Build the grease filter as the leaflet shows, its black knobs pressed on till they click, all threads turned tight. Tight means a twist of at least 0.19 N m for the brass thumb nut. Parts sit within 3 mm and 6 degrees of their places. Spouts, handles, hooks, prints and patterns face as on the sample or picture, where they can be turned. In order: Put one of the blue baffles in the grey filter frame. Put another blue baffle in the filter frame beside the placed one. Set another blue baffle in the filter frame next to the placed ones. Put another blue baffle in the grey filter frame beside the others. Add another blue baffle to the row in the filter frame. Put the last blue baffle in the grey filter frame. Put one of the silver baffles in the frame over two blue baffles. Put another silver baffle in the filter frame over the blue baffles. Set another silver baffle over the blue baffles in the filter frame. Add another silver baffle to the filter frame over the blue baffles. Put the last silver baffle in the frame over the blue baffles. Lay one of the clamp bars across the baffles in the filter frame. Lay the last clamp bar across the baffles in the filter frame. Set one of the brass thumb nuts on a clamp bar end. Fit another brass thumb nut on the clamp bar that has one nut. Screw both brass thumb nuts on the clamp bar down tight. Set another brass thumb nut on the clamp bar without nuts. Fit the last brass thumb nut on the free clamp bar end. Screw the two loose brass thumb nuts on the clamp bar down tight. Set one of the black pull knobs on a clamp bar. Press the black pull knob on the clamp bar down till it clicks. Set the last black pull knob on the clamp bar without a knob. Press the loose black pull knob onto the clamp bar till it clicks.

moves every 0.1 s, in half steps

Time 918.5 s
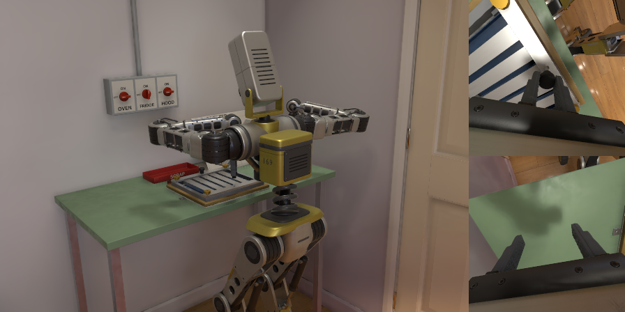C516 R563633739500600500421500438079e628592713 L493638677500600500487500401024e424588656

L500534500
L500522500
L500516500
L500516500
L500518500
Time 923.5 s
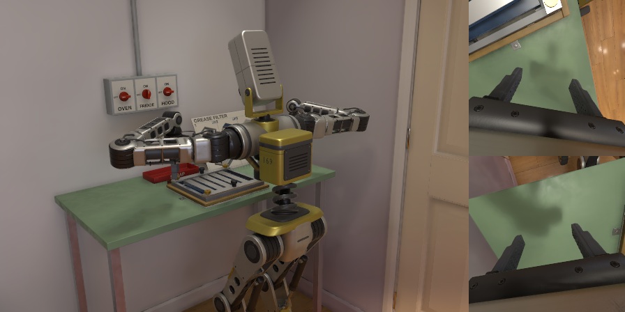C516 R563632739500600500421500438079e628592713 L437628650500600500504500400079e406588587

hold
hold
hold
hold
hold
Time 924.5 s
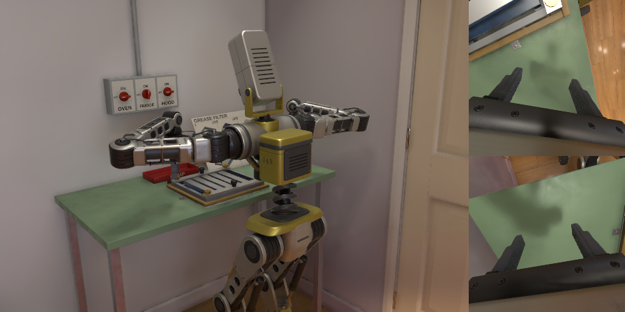C516 R563633739500600500421500438079e628592713 L437628650500600500504500400079e406588587

done
